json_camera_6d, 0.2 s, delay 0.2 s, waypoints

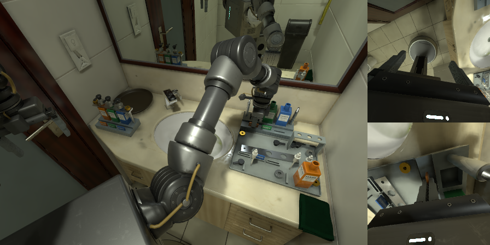R 347 6 858, 7 70 71, 39 -68 62, 4. L -393 53 486, 9 70 71, 84 -44 33, 110. Base. Camera 690, -9 -70 -71
{"right": {"position": [0.347, 0.006, 0.858], "rotation": [-0.917, -0.236, 0.321, 0.392, -0.677, 0.623], "gripper": 0.004}, "left": {"position": [-0.393, 0.053, 0.486], "rotation": [-0.543, -0.562, 0.624, 0.835, -0.438, 0.332], "gripper": 0.110}, "base": [0.000, 0.000, 0.000]}

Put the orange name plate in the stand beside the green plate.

{"right": {"position": [0.347, 0.006, 0.858], "rotation": [-0.917, -0.232, 0.325, 0.392, -0.676, 0.624], "gripper": 0.014}, "left": {"position": [-0.393, 0.052, 0.487], "rotation": [-0.543, -0.562, 0.624, 0.835, -0.438, 0.332], "gripper": 0.110}, "base": [0.000, 0.000, 0.001]}
